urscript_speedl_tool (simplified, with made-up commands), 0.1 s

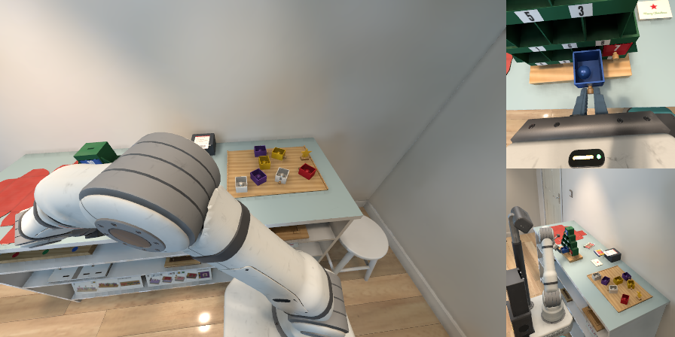R -432 499 288, -8 83 55, 99 0 15, 11. Base. Camera 584, 0 69 72, 100 0 0

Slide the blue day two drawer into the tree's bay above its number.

speedl(in_tool([0.014, -0.003, 0.010, -0.09, 0.03, -0.04]), a=5)
rq_move(255)
set_base([0.000, 0.000, 0.00])
